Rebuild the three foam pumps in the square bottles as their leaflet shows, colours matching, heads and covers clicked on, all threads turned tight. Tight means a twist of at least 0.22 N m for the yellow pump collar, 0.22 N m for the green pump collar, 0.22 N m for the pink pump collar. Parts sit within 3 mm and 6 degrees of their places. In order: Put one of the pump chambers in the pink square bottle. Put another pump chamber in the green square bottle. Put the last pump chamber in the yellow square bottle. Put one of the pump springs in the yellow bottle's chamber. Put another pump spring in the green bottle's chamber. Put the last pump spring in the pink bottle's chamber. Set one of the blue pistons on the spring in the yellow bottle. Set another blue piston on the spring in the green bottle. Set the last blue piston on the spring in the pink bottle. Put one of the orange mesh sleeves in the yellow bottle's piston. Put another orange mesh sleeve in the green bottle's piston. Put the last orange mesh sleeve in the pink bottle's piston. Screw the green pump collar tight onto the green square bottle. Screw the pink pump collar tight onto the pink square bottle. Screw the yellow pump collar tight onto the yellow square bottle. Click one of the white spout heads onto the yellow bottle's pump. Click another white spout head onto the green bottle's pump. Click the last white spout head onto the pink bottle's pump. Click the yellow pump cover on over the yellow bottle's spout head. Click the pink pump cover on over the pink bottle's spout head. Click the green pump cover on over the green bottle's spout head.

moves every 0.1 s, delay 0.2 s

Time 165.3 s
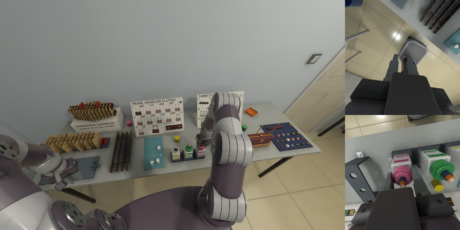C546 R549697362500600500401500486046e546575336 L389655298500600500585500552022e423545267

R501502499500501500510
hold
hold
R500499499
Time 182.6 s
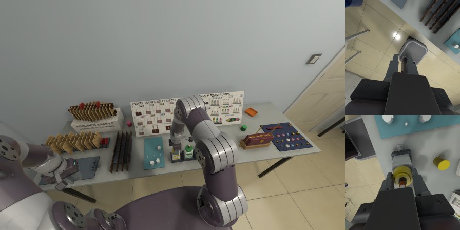C546 R505697355500600500505500600046e515576330 L389655298500600500585500552022e424545267

R501502498500557501500
R501502498500557501500
R501502499499557501500
R501502499499557501500
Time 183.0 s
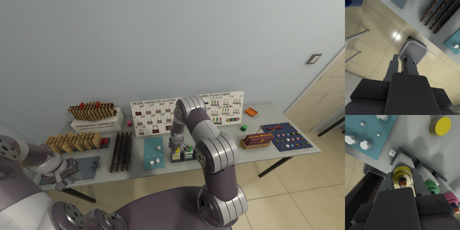C546 R505698355500600500570500571046e515576330 L389655298500600500585500552022e423545267

R500502498500558500500
R500502498500557500500
R501502498500557501500
R501502498500557501500
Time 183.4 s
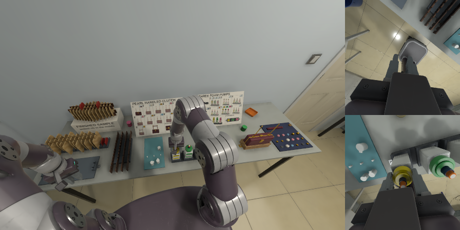C546 R505698355501600500600499495046e514576330 L389655298500600500585500552022e423545267

R501502498500556501500
R500502498500556501500
R500502498500557501500
R500502498500557501500
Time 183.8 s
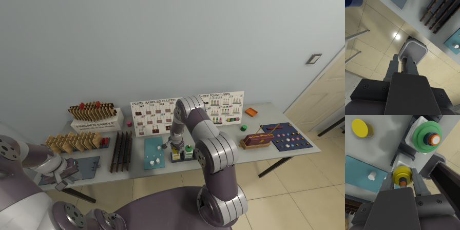C546 R505698355500600500564500424046e514576330 L389655298500600500585500552022e424545267

R501502498500557501500
R501502498500557501500
R500502498500558501500
R500502499500555500500
